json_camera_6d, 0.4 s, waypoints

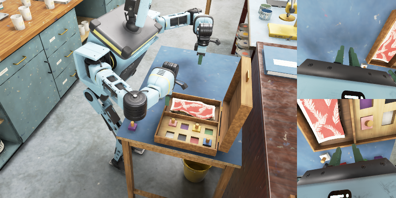R 106 10 1311, 0 74 67, -24 65 -72, 34. L 316 -231 1468, 0 74 67, -28 65 -71, 16. Base. Camera 996, 0 -74 -67
{"right": {"position": [0.106, 0.010, 1.311], "rotation": [0.971, 0.160, -0.176, -0.238, 0.653, -0.719], "gripper": 0.034}, "left": {"position": [0.316, -0.231, 1.468], "rotation": [0.961, 0.184, -0.208, -0.277, 0.649, -0.709], "gripper": 0.016}, "base": [0.000, 0.000, 0.000]}

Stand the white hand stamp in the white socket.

{"right": {"position": [0.071, -0.076, 1.419], "rotation": [0.985, 0.117, -0.123, -0.170, 0.663, -0.729], "gripper": 0.034}, "left": {"position": [0.317, -0.231, 1.468], "rotation": [0.961, 0.184, -0.208, -0.277, 0.648, -0.709], "gripper": 0.016}, "base": [0.000, 0.000, 0.000]}
